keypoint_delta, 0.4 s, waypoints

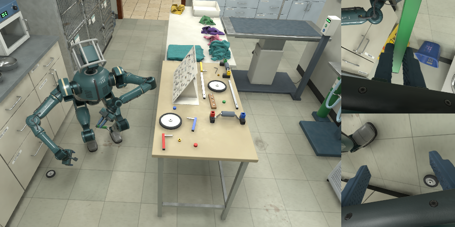R -719 1526 1173, 4 86 51, -2 51 -86, 87. L -465 1197 1218, -57 61 -55, 80 26 -54, 15. Base. Camera 1882, 2 66 75, 100 -4 0

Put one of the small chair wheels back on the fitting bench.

R465608585468537475433498435 L500500500489495509512503492 B500500500
